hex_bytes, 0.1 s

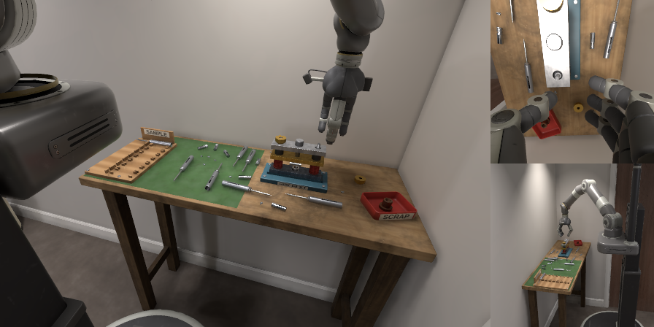R 252 268 646, 0 100 2, 35 -2 94, 45, tips 0 -35 176, 30 33 178, 0 33 178, -30 33 178. Base. Camera 1254, 1 51 86, 100 -2 0

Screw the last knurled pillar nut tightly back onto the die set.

70F8368858128057E3B36800800800800800800800800800800800800800800800
